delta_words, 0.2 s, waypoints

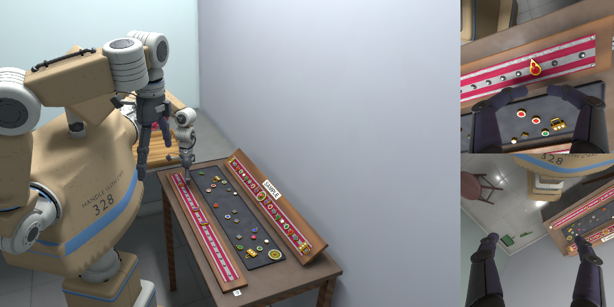R -157 407 711, 0 100 0, 22 0 98, 126, tips 0 -74 146, 0 74 147. L -172 909 1372, 1 100 0, -14 0 99, 28, tips 0 23 129, 0 -22 130. Base. Camera 947, 1 49 87, 100 -2 0

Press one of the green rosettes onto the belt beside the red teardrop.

R right 1 away 1 tipaway 0 L right 64 up 2 away 16 cw 3 open 1t500500500i500499500 B500500500
